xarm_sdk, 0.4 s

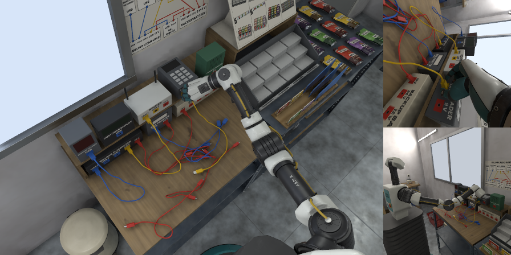R 667 -459 1003, 67 -10 -74, 19 98 4, 15, tips 15 26 124, 15 68 126, 7 44 69, -10 40 64, -22 39 56. Base. Camera 270 150 1967, 26 -44 -86, -82 -57 5
arm.set_servo_cartesian([667.1, -458.9, 1003.0, 177.1, 42.4, 167.2])
arm.set_gripper_position(137)
arm.move_thumb(15.4, 25.6, 124.3)
arm.move_index(15.0, 68.0, 125.9)
arm.move_middle(6.8, 44.1, 69.0)
arm.move_ring(-10.2, 40.0, 63.8)
arm.move_little(-21.9, 39.4, 56.4)
base.move(0.0, 0.0, 0.0)

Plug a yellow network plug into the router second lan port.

arm.set_servo_cartesian([623.8, -449.3, 1024.1, 177.1, 42.4, 167.2])
arm.set_gripper_position(136)
arm.move_thumb(15.3, 25.8, 124.3)
arm.move_index(14.8, 68.5, 125.9)
arm.move_middle(6.1, 43.6, 72.5)
arm.move_ring(-10.2, 40.3, 65.2)
arm.move_little(-20.9, 39.5, 59.7)
